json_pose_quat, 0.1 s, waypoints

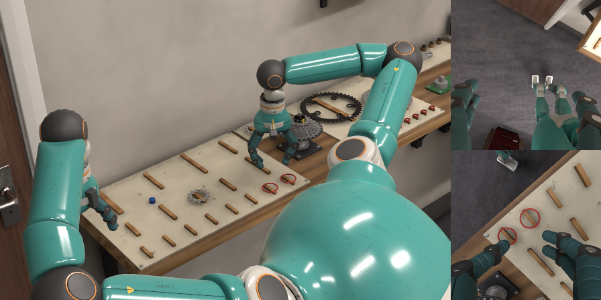R 360 -384 922, 0 0 -100, 86 52 1, 45, tips 0 -31 145, 12 31 147, -12 31 147. L 399 252 1105, 0 0 -100, 0 -100 0, 126, tips 0 75 145, 12 -74 147, -12 -74 147. Base. Camera -331 964 1913, 44 -72 -53, -87 -50 -5
{"right": {"position": [0.360, -0.384, 0.922], "rotation": [0.001, 0.491, 0.871, 0.003], "gripper": 0.045, "thumb": [0.000, -0.031, 0.145], "index": [0.012, 0.031, 0.147], "middle": [-0.012, 0.031, 0.147]}, "left": {"position": [0.399, 0.252, 1.105], "rotation": [0.000, -1.000, 0.000, 0.000], "gripper": 0.126, "thumb": [0.000, 0.075, 0.145], "index": [0.012, -0.074, 0.147], "middle": [-0.012, -0.074, 0.147]}, "base": [0.000, 0.000, 0.000]}

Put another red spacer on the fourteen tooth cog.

{"right": {"position": [0.357, -0.362, 0.897], "rotation": [-0.006, 0.489, 0.873, 0.005], "gripper": 0.047, "thumb": [0.000, -0.033, 0.146], "index": [0.012, 0.032, 0.147], "middle": [-0.012, 0.032, 0.147]}}
